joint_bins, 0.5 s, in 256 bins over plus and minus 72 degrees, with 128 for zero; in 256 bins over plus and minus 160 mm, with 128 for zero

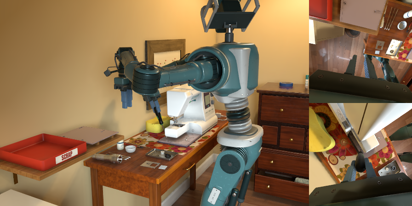R joints 87 23 -106 67 -82 92 -31, 507 -186 947, -28 -18 -94, -93 30 22, 25. L joints 82 77 -68 123 95 -102 46, 357 328 1098, 0 0 -100, -1 -100 0, 23. Torso joints 471. Base. Camera -393 1389 1382, 49 -85 -21, -87 -50 -2

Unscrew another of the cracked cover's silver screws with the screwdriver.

125 128 133 127 125 130 22 1 128 128 128 128 128 128 128 54 128 128 128 128
